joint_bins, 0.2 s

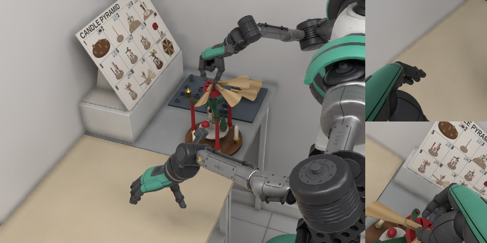R joints 29 38 -42 130 16 -96 60, 425 -115 287, 7 4 -100, 99 -13 7, 8, tips 15 30 124, 15 64 125, 7 43 71, -10 40 63, -21 39 56. L joints 63 92 -86 122 49 -41 49, 406 359 227, -1 0 -100, -100 0 1, 96, tips 15 12 123, 21 -106 124, 4 -106 125, -13 -107 122, -28 -104 102. Torso joints 442. Base. Camera 45 1028 1075, 31 -72 -62, -93 -35 -6

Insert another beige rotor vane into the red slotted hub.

119 138 140 132 125 119 142 22 128 128 128 128 128 128 127 128 129 128 128 129 128 128 130 128 128 128 128 128 128 128 255 128 128 128 128 128 128 128 128 128 128 128 128 128 128 128 128 128 128 128
